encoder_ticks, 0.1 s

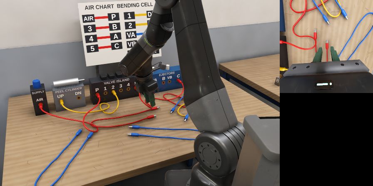R joints -33 37 98 -20 48 109, 503 148 88, 12 -22 -97, -88 -47 0, 28. Torso joints 478. Base. Camera -433 259 642, 88 -6 -48, -6 -100 2
1672,2474,3160,1822,2593,3288,28,478,0,0,2048

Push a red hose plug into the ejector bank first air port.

1673,2502,3167,1807,2570,3346,28,478,0,0,2048
